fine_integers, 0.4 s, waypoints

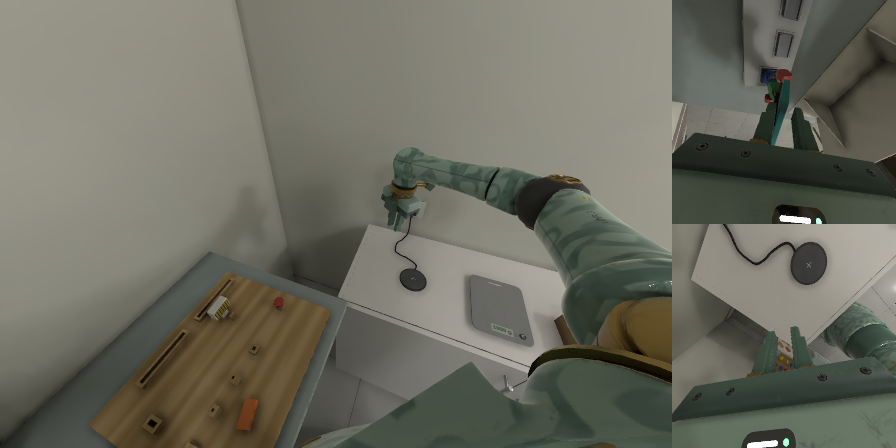R 510 -421 1050, 0 0 -100, -100 -9 -1, 20. L 179 658 1043, -42 -23 -88, -37 -84 39, 23. Base. Camera 104 -34 1527, 68 -31 -67, -41 -91 0
50994,-42091,104969,-23126,21174,-18,2002,17873,65819,104269,26834,-6515,-5223,2329,0,0,0

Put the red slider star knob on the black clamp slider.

50925,-42157,104981,-23119,21171,-21,2002,18328,66934,107206,26635,-5224,694,2329,-28,-17,5
